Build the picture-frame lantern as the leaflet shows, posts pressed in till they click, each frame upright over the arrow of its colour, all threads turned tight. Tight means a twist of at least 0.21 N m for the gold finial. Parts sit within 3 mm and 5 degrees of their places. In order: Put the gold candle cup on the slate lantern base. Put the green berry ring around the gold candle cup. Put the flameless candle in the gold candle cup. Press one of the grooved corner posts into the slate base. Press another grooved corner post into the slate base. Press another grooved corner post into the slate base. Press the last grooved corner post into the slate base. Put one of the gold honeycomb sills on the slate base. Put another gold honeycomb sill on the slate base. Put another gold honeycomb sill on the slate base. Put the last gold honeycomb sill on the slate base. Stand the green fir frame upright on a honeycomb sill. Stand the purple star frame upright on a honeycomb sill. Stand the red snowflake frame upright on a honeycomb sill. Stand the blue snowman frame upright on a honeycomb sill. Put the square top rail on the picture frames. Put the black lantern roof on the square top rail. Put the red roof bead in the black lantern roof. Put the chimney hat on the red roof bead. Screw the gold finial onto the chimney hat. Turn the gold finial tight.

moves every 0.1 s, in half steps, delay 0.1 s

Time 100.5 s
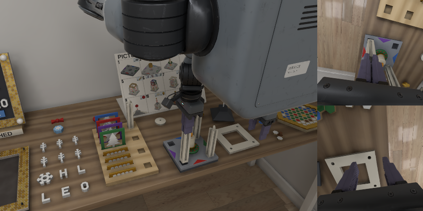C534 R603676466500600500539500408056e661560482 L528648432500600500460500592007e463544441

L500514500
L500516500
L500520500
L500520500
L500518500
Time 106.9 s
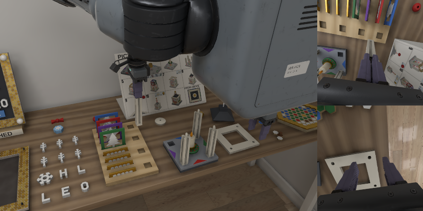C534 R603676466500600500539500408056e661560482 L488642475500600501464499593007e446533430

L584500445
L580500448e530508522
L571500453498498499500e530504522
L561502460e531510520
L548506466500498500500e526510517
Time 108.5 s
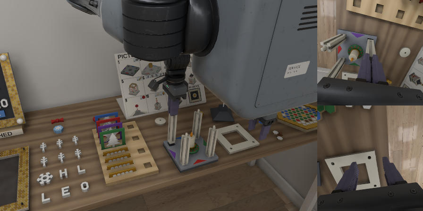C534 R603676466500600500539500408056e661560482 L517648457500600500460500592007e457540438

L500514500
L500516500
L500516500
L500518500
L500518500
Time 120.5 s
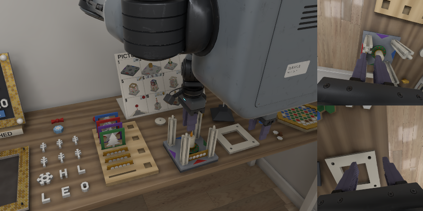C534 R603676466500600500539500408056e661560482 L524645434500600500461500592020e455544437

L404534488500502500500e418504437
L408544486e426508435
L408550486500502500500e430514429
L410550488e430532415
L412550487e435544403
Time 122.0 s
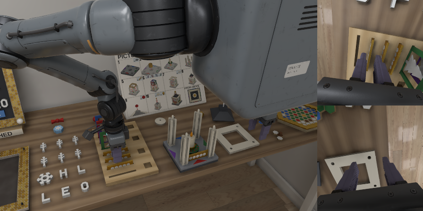C534 R603676466500600500539500408056e661560482 L467676425500600500464500593020e422557391

hold
L501518502
L501534502502498501500
L502534501
L500526500
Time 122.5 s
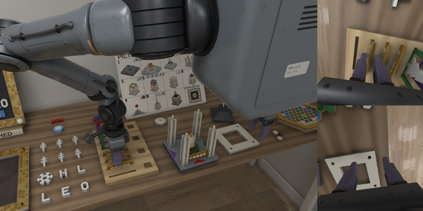C534 R603676466500600500539500408056e661560482 L468680425500600501464499593020e424560392

L498518501
L500512500500500500480
hold
hold
hold
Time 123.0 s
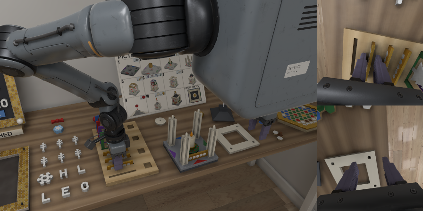C534 R603676466500600500539500408056e661560482 L468684425499600501463499593010e424562392

hold
hold
L500496500
L500480500
L501462502500502500500
L509444503500506500500e489466499
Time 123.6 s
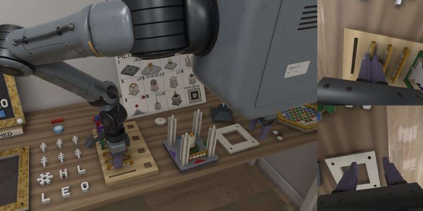C534 R603676466500600500539500408056e661560482 L468681426499600501464499593005e423560391

L523434508500512500500e495464512
L545434518501526502500e507472536
L567440528499538502500e519480563
L576442531499542502500e532482578
L578442530499542502500e540478584
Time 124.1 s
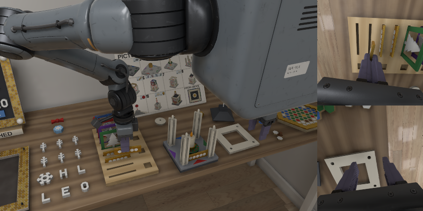C534 R603676465500600500539500408056e661560482 L480664430499600501486498599005e426552403

L578444528499542502500
L578444530499544502500
L578444530499544502500
L578444530499544502500
L581450532501544502500
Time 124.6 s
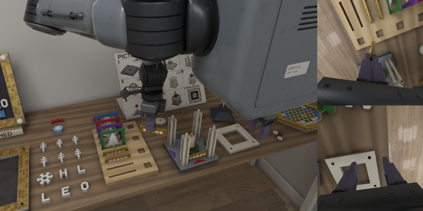C534 R603676466500600500539500408056e661560482 L501648439497600502528499596005e441545425

L586460534501546502500e581454573
L588476536501550504500e598450574
L591488537503552503500e598470560
L592496534502550501500
L588498534502548501500
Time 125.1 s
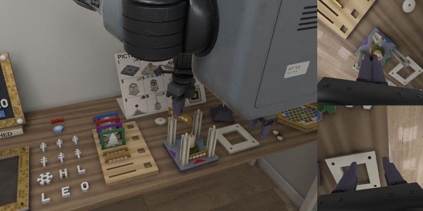C534 R603676466500600500539500408056e661560482 L523640448495600505565500576005e462537441

L578500530502542501500
L566498526502536499500
L553500522500530500500
L539504517501522502500
L524510509502514499500
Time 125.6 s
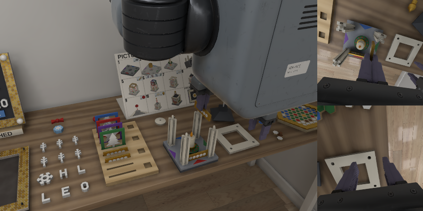C534 R603676466500600500539500408056e661560482 L544640456496600507590500544005e483537448

L509514503502506499500
L502510501
hold
hold
hold
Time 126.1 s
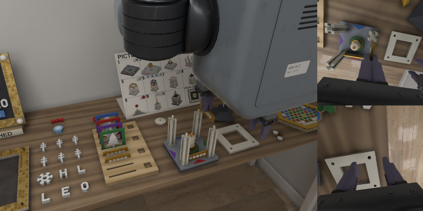C534 R603676466500600500539500408056e661560482 L547642457496600509592500540005e485539449

L498512501
L498524501
L500526500
L500520500
L503512497
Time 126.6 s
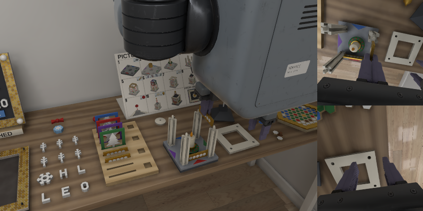C534 R603676466500600500539500408056e661560482 L546647457496600509592500540005e485541449

L504508493
L503510495
L499516498498500501500e504504501
L500528500491500497500e498512499
L499538502486500494500
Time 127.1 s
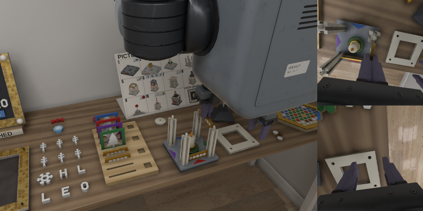C534 R603676466500600500539500408056e661560482 L547650457497600508592500540005e486543449

L499552502488500495500
L499564502493500496500
L500572500e503564489
L500574500e504572484
L500568500
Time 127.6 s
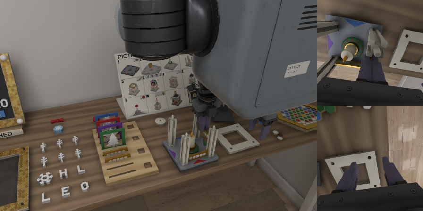C534 R603676465500600500539500408056e661560482 L547670457500600499592500540005e486559446

L500558500e509546487
L500540500e502540487
L498524501e496530489
L498510501
hold
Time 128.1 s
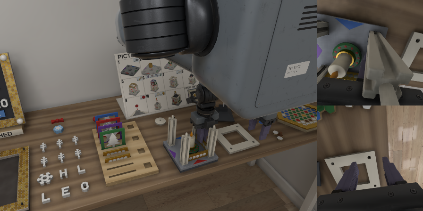C534 R603676466500600500539500408056e661560482 L546679457500600499592500540005e487568443

L500500500
hold
L500500500500500500510
L500500500500500500509
hold
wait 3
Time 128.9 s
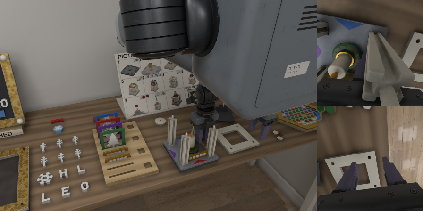C534 R603676466500600500539500408056e661560482 L546679457500600500592500540014e487568443

L500496500
L500474500
L500450500
L499432502
L498422501
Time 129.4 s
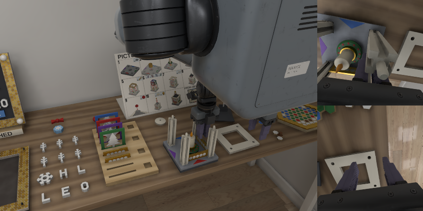C534 R603676466500600500539500408056e661560482 L546672457500600500592500540014e485565444

L498412499500498500500
L489408497498494501506
L459424490498478501500
L430446482500462500500e429452486
L409470476500454500500e422452478
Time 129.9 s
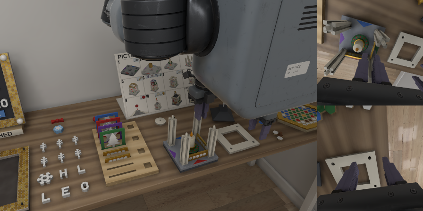C534 R603676466500600500539500408056e661560482 L538648455500600500584500554020e472549444

L402488474498448501500e412474464
L401500472498446501500e408494453
L401508472500448500500
L404516473500450500500
L404526473498450501500
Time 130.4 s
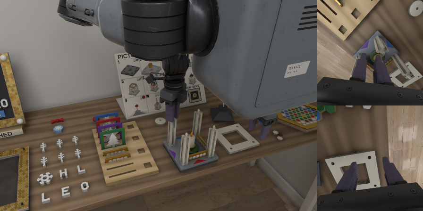C534 R603676466500600500539500408056e661560482 L511648447501600500548500588020e447547430

L408536474498450501500
L411544475500452500500
L413548476501454502500
L413550476501456502500
L416550478500456500500
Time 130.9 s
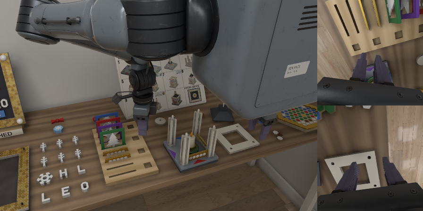C534 R603676466500600500539500408056e661560482 L486660440500600500503500600020e430553410

L420548478500458500500
L429542480500462500500
L438536483500468500500
L450532488501474502500
L464528490501480502500
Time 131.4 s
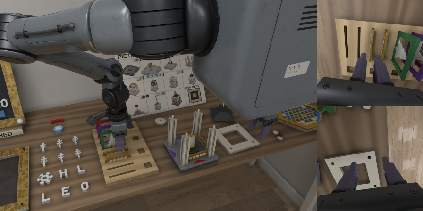C534 R603676465500600500539500408056e661560482 L468671435500600499472501596020e424556396

L479522494500488500500
L493518498
L498510501
hold
L500500500
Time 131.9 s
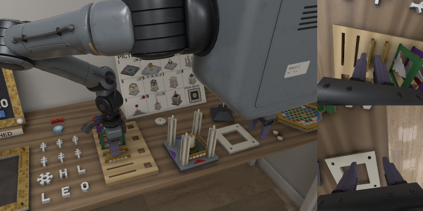C534 R603676466500600500539500408056e661560482 L464676434500600500464500593020e424559393

hold
L502502499
L502516499502498499500
L501530502
L500532500
L500528500
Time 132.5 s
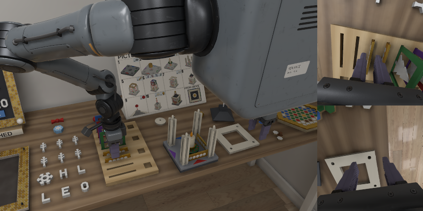C534 R603676465500600500539500408056e661560482 L464680434500600500464500593020e425562394

L500520500
L500512500501500502480e504504507
Le502498506
hold
hold
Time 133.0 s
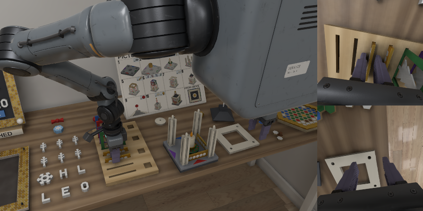C534 R603676466500600500539500408056e661560482 L464684434500600500464499593020e426563395

hold
hold
L500496500
L500480500
L502462501
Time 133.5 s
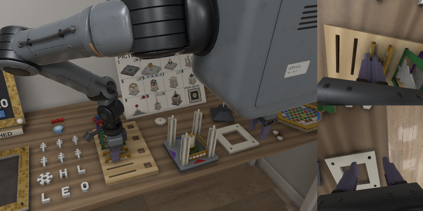C534 R603676466500600500539500408056e661560482 L464683434499600501464499593005e425562394

L509446503500508500500
L523436506500518500500
L547438509501536502500e506470532
L569444514501552504500
L579446518499560504500
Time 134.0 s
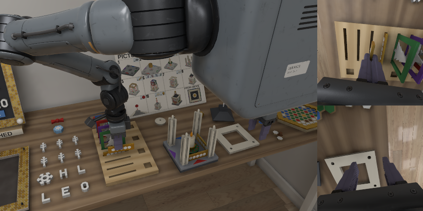C534 R603676465500600500539500408056e661560482 L472667436499600502484498599005e425555400

L581448517499564504500
L580450515501564504500
L581450517501562504500e546474576
L581448519501562504500
L581448517501562504500
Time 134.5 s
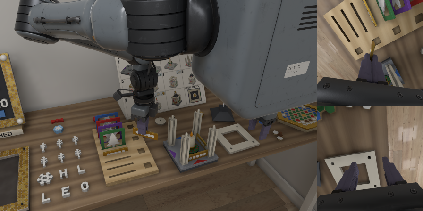C534 R603676465500600500539500408056e661560482 L494653441496600504543498590005e437548420

L578450516499560504500
L574454515499556504500e561468561
L565464514501548502500e561450555
L555476510501542502500e558452547
L545488509501536502500
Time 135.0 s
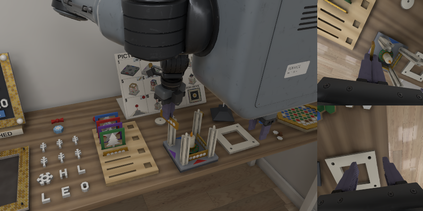C534 R603676466500600500539500408056e661560482 L514641445495600507583500556005e454538436

L536500510502528499500
L523510506502516499500
L509514501500506500500
hold
L500502500
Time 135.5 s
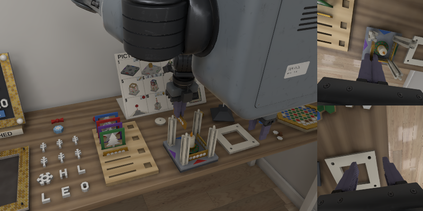C534 R603676466500600500539500408056e661560482 L521642447496600508592500540005e459539439

hold
hold
L500514500
L501526502
L500526500
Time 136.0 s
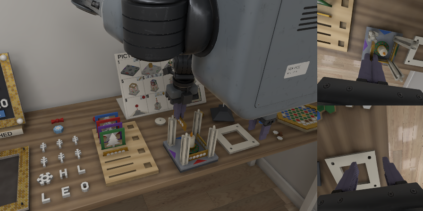C534 R603676466500600500539500408056e661560482 L521644447496600508592500540005e459540439

L500520500
L501512498
L502508493
L502510493
L501516498
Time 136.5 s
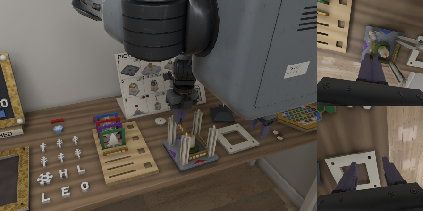C534 R603676466500600500539500408056e661560482 L522649446496600508592500540005e460544439

L500528500495500497500
L499538502488500493500
L499552502488500493500
L501564502493500496500
L501572502e514542498
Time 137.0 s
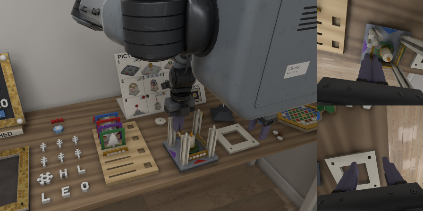C534 R603676466500600500539500408056e661560482 L521661447500600501592500540005e459553438

L501574502
L500568500
L500558500
L500540500
L500524500
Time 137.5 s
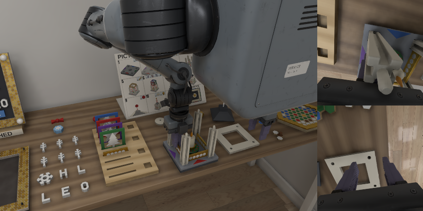C534 R603676465500600500539500408056e661560482 L521678447500600501592500540005e463563437

L501510502500500500500
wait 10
L500500500500500500510
L500500500500500500509
hold
hold
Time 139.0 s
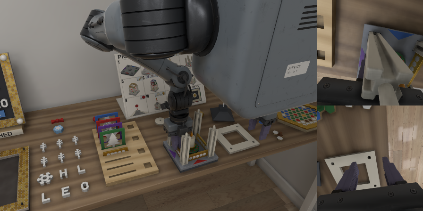C534 R603676466500600500539500408056e661560482 L521679447500600501592500540005e463564437

hold
L500500500
L500494500
L500472500
L500450500
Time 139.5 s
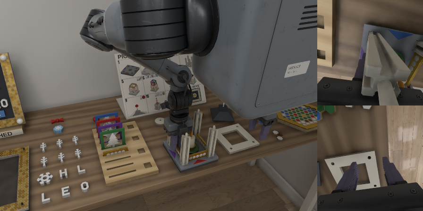C534 R603676466500600500539500408056e661560482 L521678447500600501592500540014e463564437

L498434501
L500422500
L500410500
L494406500500496500506e480434502
L470418499500480500500e462442486
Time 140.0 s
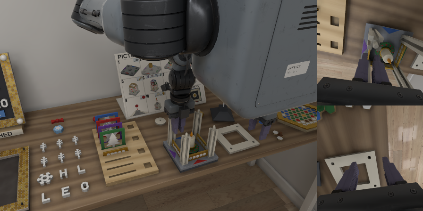C534 R603676466500600500539500408056e661560482 L521654447500600501591499541014e457548438

L444440496498460501500e444458469
L423480494498444501500e433484453
L411512496500436500500e427504441
L408526495499434498500e429510434
L408526495500434500500
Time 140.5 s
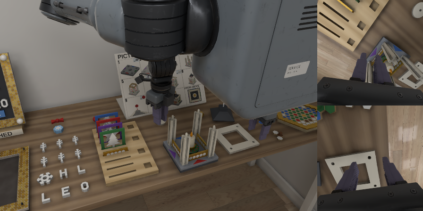C534 R603676466500600500539500408056e661560482 L500649445500600501559499581020e439544424

L408526495500432500500
L408526495500432500500
L406526495500434500500
L409528497500434500500
L415534495500438500500
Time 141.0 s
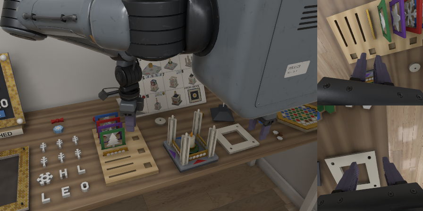C534 R603676466500600500539500408056e661560482 L474657444500600500497500600020e426548404

L424540496500444500500e481510458
L444550496500460500500
L468556499500478500500
L487554500500490500500
L496546499
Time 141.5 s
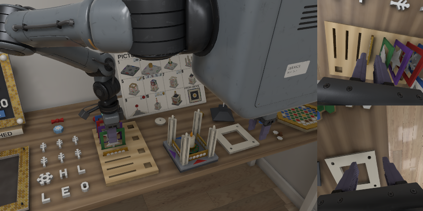C534 R603676466500600500539500408056e661560482 L461669443500600500465500594020e424552398

L500532500
L500520500
L500510500500500500500
hold
hold
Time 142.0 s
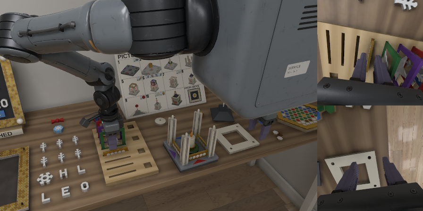C534 R603676466500600500539500408056e661560482 L461676443500600500464500593020e426557399

L501516502
L501530502
L502532499
L499526498501500502500
L498518501
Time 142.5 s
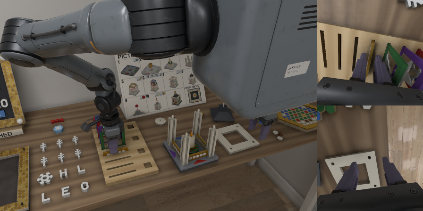C534 R603676466500600500539500408056e661560482 L461682443500600500464500593020e427560400

L500512500
L500506500
hold
hold
L500500500500500500480
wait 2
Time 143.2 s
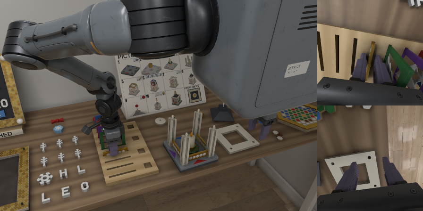C534 R603676466500600500539500408056e661560482 L461684443499600500464500593020e428562401

hold
hold
hold
L500488500
L500470500
